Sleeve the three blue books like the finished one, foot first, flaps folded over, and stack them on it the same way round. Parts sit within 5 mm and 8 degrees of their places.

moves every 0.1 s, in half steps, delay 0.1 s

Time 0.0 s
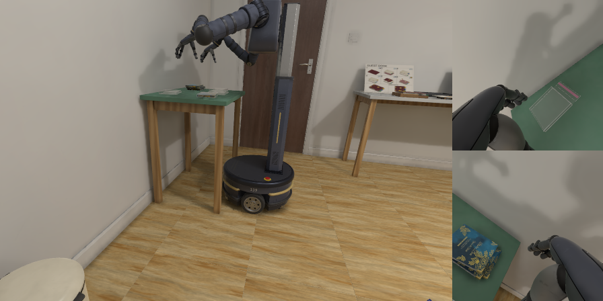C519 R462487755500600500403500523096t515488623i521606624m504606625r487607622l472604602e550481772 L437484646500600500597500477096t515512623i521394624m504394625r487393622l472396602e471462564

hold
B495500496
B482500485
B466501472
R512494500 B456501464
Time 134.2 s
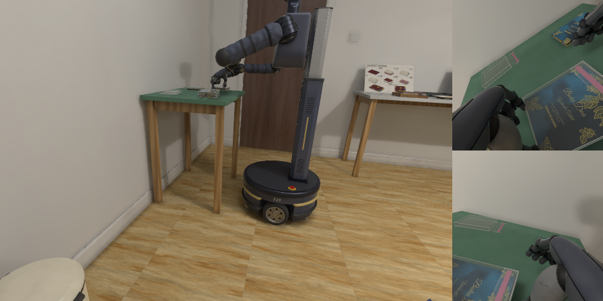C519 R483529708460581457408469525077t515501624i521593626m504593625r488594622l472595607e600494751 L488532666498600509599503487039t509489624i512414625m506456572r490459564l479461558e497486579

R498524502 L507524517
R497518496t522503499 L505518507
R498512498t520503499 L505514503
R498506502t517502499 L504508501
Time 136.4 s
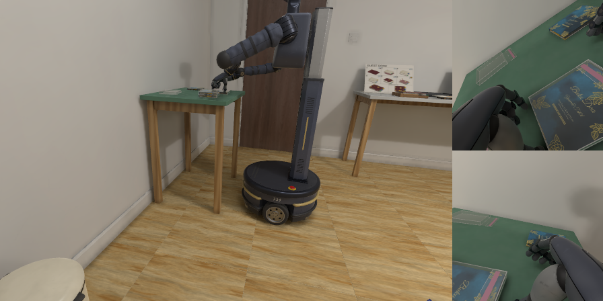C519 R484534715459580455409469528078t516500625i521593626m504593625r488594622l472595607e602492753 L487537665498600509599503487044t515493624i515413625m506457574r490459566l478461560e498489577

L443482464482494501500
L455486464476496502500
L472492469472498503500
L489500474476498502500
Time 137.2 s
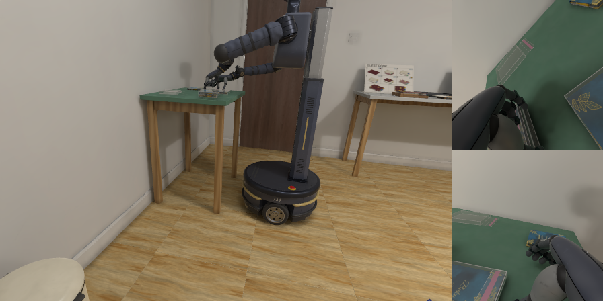C519 R484535715459580455409469528078t516500625i521593626m504593625r488594622l472595607e602491753 L475534651497598483600502491044t515493624i515413625m506456574r490459566l478461560e494481577

L503500504502500500500
L508500521506502501500e500498510
L516500534512502500500e501502514
L527504536522502498500
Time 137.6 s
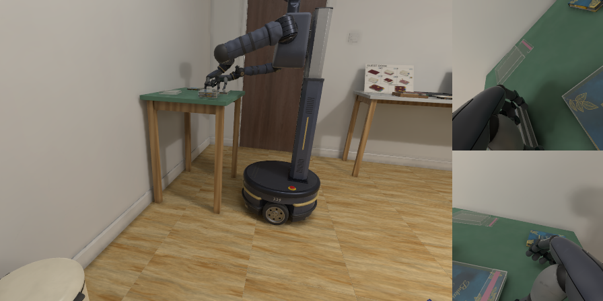C519 R484534715459580455409469527078t516500625i521593626m504593625r488594622l472595607e602491753 L476534654496599486599502490044t515493624i515413625m506456574r490459566l478461560e494481577

L536508532530504497500
L540508529534504496500
L540508529536504497500
L535508524530504499500
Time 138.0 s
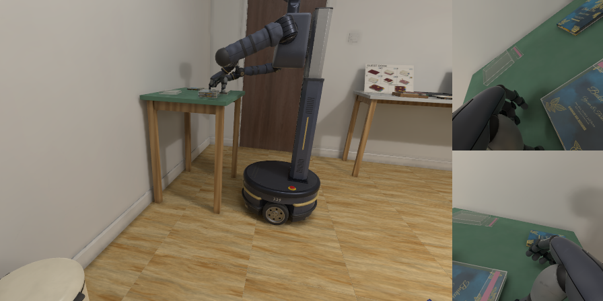C519 R484534715459580455409469527078t516500625i521593626m504593625r488594622l472595607e602492753 L485536663499599511599503488044t515493624i515413625m506456574r490459566l478461560e497487574

L526506518522504498500
hold
hold
L500500500
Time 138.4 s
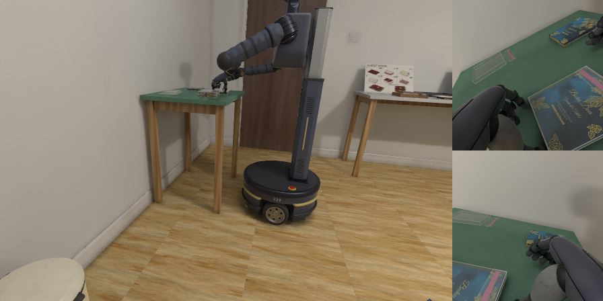C519 R484534715459580455409469527078t516500625i521593626m504593625r488594622l472595607e602492753 L488537665500598521599503486044t515493624i515413625m506456574r490459566l478461560e499490572

hold
R502500498
R501502492500502500500 L500504500
R501504484 L500510502500502500500
R500504476500502500500 L499512508
R499506472500504500500 L501510516500502500500e498498513
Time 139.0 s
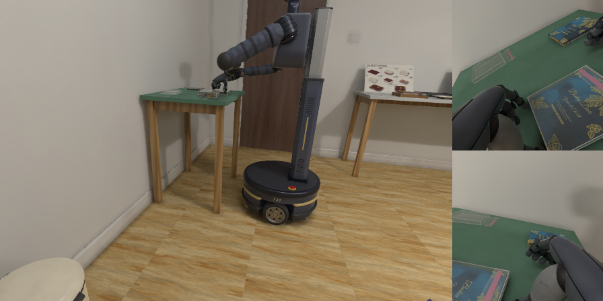C519 R484535713459580456409469528078t516500625i521593626m504593625r488594622l472595607e602495751 L488538666500598521599503485044t515493624i515413625m506456574r490459566l478461560e499491572

R498502476 L503504518
R498498480 L503498516
R497486484t504498500 L503482514
R498468490t507498500 L502464512502502500500t504500501
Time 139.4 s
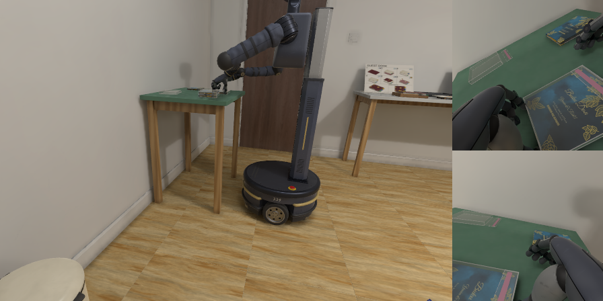C519 R484535709459580457410469529076t509502624i521593626m504593625r488594622l472595607e602498749 L489539668500598520599503485044t512493624i513412625m506456574r490459566l478461560e499490574

R499448492t512499500 L503446508t506501501
R501438492t515500501 L505438505i503501501
R499446492t516500501e494478513 L503446506t507501500e487474506
R497460492t518500501 L503460508t508500500i503501501
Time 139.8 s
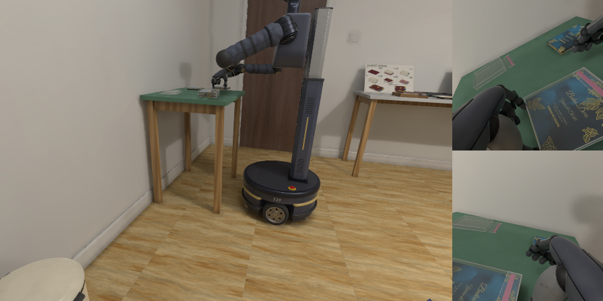C519 R484526709459580457409469529078t506500623i521593626m504593625r488594622l472595607e601495751 L489529668500598520599503485044t511494625i514412625m506456574r490459566l478461560e497487575

R499478492t520501501 L503478508
Rt521501501 Lt509500500i503501500
Rt522502501
R498498490t523502501 Lt510500500
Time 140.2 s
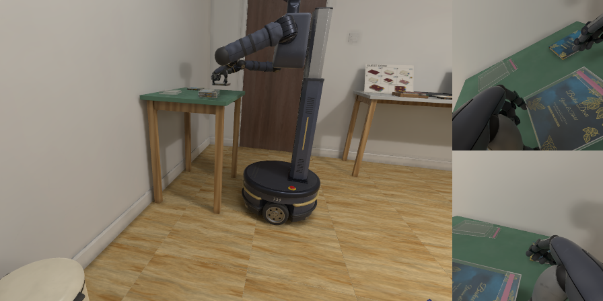C519 R484521709459581458409469528079t507499623i521593626m504593625r488594622l472595607e601491753 L488524668500598520599503485044t512494624i514413625m506456574r490459566l478461560e496484576

Rt524502501 Li503501500
Rt525502500 Lt511500500i504501500
Rt526502500
R496496478t526502500 L502496500t511500501i504501501
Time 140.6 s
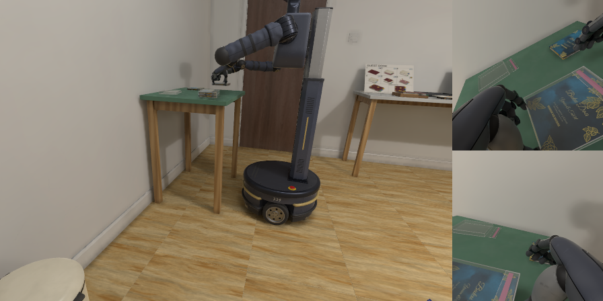C519 R484521710459581458409469528078t510500624i521593626m504593625r488594622l472595607e601491753 L488524668500598520599503485044t513494624i514413625m506456574r490459566l478461560e496484576

R492496465t527502500 L500496488t511500501
R484498444494500501500 L494496469
R478496423t526502499 L487496452504500499500
R473496409t527502499 L483498438t506498500i502503500e504490430
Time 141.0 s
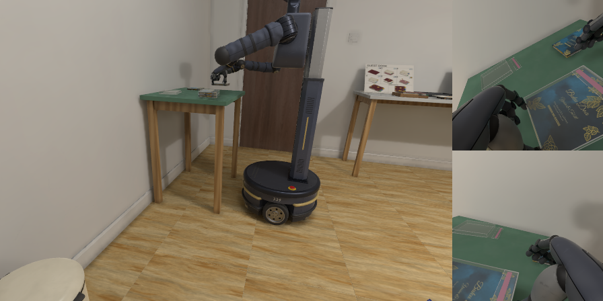C519 R483521705459581458409468527077t512501624i521593626m504593625r488594622l472595607e598494751 L487524663500598520599503485044t514494625i515413625m506456574r490459566l478461560e495484571

R472496403494500501500t527502498 L484498432502500500500t503491500i501510500m500500498r500500498l501500498e504486424
R472496401 L483496430502500500500t503483499i502518499m500500497r500500497e510486423
R472498403t525502498 L481496430504500499500m500500497l501500497e516486422
R472498403494502501500 L481496430504500499500t506491500i503509500m500500497r500500497e521482423
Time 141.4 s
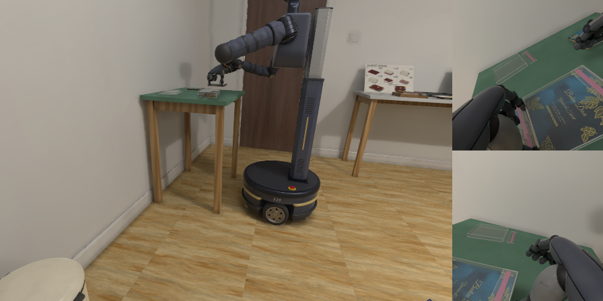C519 R477521689460581457409468525078t515500624i521593626m504593625r488594622l472595607e588504743 L482524647500598520599503487038t509489624i513416625m506456573r490459564l479461558e497482553

R472496401494500501500t523503499 L485498430502500500500t505501500i502502500m500500497r500500497l500500498e525482424
R472496401 L485498430t505505501i502499501m500500497r500500497l500500498e529480426
R472496401496502501500t522504499 L484498432502502500500t505506501i502499501m500500497r500500497l500500498e531478427
R473496405496500501500t522504500 L484498434t505507501i502499500r500499498l500499498e534476431
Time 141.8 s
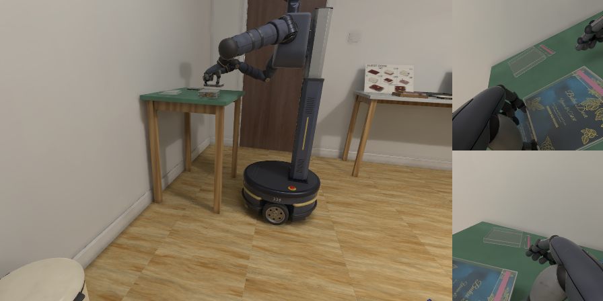C519 R471521671461581456408469524079t515499624i521593626m504593625r488594622l472595607e577511731 L477524629499598520599503490030t510482624i513418625m506456569r490460561l479460555e502477536

R475498409t521504500 L484498436504502499500t506507501i502499500r499499500l500499500
R480502426494502501500t521505500 L488502447i502498500m500500502r499500501l500500501
R486506446t520505500 L494506465502502500500t506506500m500500503r500500502l500501502
R492506469t519505500 L499508482m500500503r500500502
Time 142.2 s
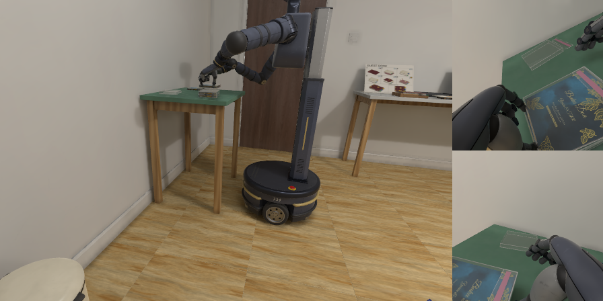C519 R466521656462581455408469523079t516499624i521593626m504593625r488594622l472595607e568515719 L472525614499598521600503491035t509486624i513416625m506456567r490459560l478460555e511472521

R497506484 L502506498502502500500t506505500m500500502r500500502l501500502
R500504490t516504499 L503504506i503499500m500500502r500500502
Rt514503499
R500498490t513502499 Lr500500501l500500501
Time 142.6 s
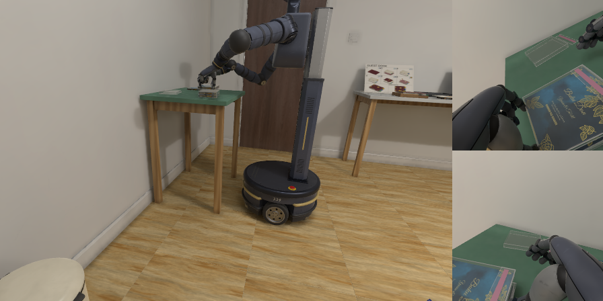C519 R465523653461581455408469523076t519503625i521593626m504593625r488594622l472595607e568517716 L471526610499598520600503491038t510489624i513415625m506456571r490459563l479460557e513472518

Rt512501500 Lm500500501r500500501
Rt511500500
R501502492496500501500t510500500 L506500511
R501506492t510500499 L508506511502500500500
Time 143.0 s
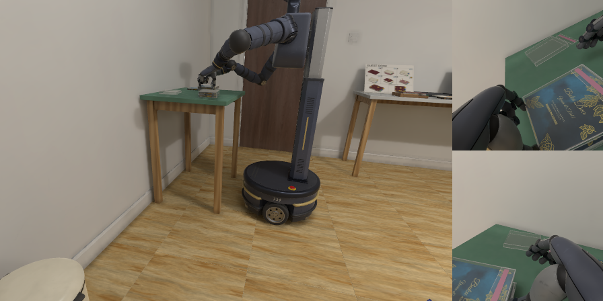C519 R465523653461580455408469523076t518502625i521593626m504593625r488594622l472595607e568517716 L471526610499598520600503491039t510490624i513414625m506457572r490459564l479460558e513472518

R501512494498500500500t510500499 L508512511
R501516496498500500500t509500500 L508516509502500500500m500500501
R502512500t509500500 L505512507
R501506504496500501500 L505506503
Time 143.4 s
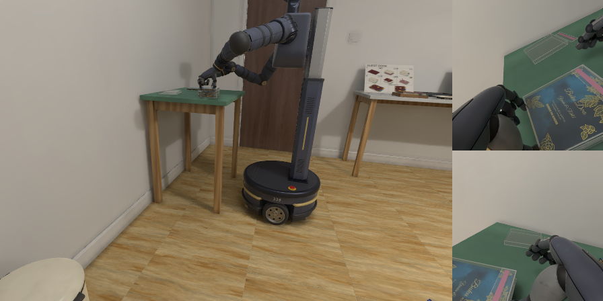C519 R465526654462580454408469522078t517500624i521593626m504593625r488594622l472595607e569517717 L473530611499598521600502492039t511490624i514414625m506457573r490459564l479460558e513474519

R502500510t508500500 L502500498
R503496514 L501496494
R501492516t503500500 L500494490r500500501
R501492516t497500500 L499494486t501501500
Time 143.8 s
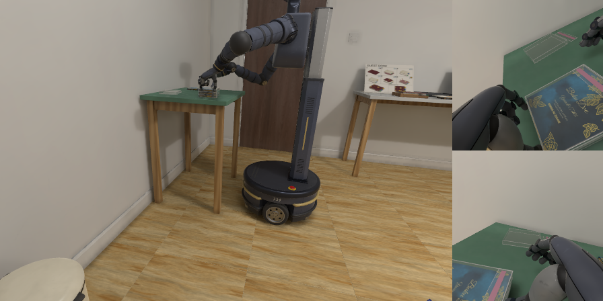C519 R466526656462580453408469523078t524500624i521593626m504593625r488594622l472595607e570517719 L473529610499598521600503491041t514492624i515414625m506457573r490459564l479460558e514473518

R500494510t492500500 L500496488t501502500i500499500m500500501r500500502l500500501
Rt492500500 Lt500502500
Lr500501501
Ll500501501
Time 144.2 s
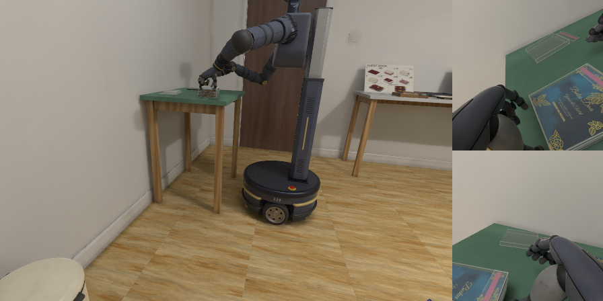C519 R465525658462580453408469523078t516501624i521593626m504593625r488594622l472595607e570516720 L473529608499598521600503491043t515493624i515413625m506457574r490459566l478460559e515472517

hold
R502508498 L500506500
R501516494500502500500e501502496 L498516498l501500500
R500524488e502508487 L496524501500502500500
R499528482500502500500e502512479 L497528505
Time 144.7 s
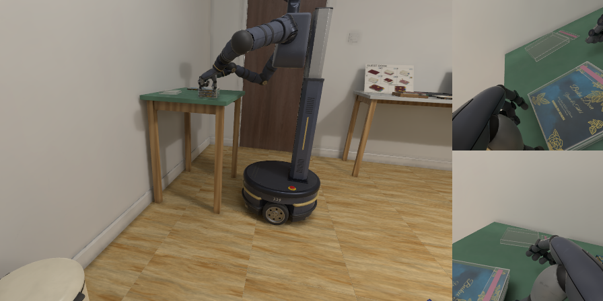C519 R465527657461580453408469524078t516500624i521593626m504593625r488594622l472595607e571516720 L472531608499598521600503491044t515494624i515413625m506457574r490460566l479461560e515473517

R498522480 L497520509
R499510482 L498508513
R500502490 L500502510
hold
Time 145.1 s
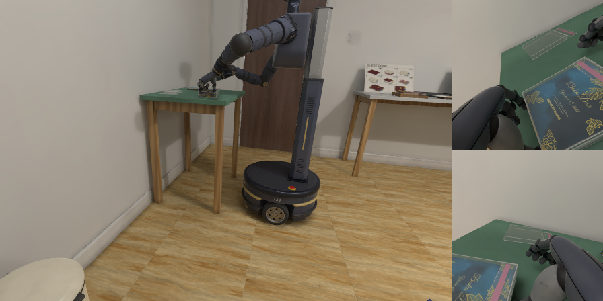C519 R465531653461580454408469524077t514501624i521593626m504593625r488594622l472595607e571518716 L472535610499598521600503491044t514494624i515413625m506457574r490460566l479461559e514475519

R501496504 L501496496500502500500i500499500
R502490512 L500492488t501500500
R501484516 L499486486
R501482514 L500482488
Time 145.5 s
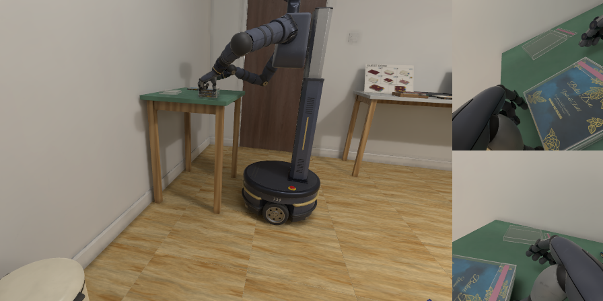C519 R465530655461579453408469524078t515501624i521593626m504593625r488594622l472595607e571518717 L472534608500598521599503490044t515494624i515413625m506457574r490460566l479461559e515474518

R500488510 L498486490
R501494504 L499494496
hold
hold
